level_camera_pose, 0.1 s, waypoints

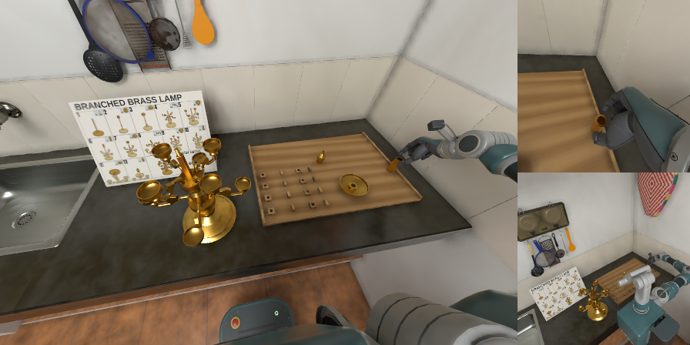R 529 461 453, -31 94 17, 49 0 87, 29, tips 15 16 124, 15 77 126, 6 43 74, -10 40 66, -21 39 59. Base. Head -10 50. Camera 544, 0 77 64, 100 0 0
R632615363469594517549500587029t500500500i500500500m500500500r500500500l500500500 B500500500 E500500

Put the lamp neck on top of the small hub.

R632617363470594517549500587022t500504500i500494500m500500499 B499500500 E497499
